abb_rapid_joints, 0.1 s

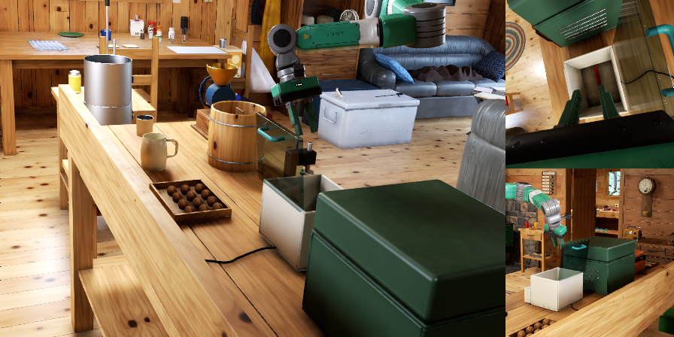R joints 48 89 101 103 112 101 -116, 35 -511 323, 46 -11 -88, -53 -83 -17, 30. Torso joints 403. Base. Camera 709 -1831 751, -49 80 -34, 83 55 8
MoveAbsJ [48.1,89.1,100.9,102.5,112.4,100.8,-116.4], vmax, fine, tool0;
g_MoveTo 30.1;
Set_torso [403.2];
Set_base [0.0,0.0,0.0];

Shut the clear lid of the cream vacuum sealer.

MoveAbsJ [56.1,98.4,103.8,96.4,102.2,100.8,-115.8], vmax, fine, tool0;
g_MoveTo 26.0;
Set_torso [404.3];
Set_base [-0.1,-0.1,0.0];
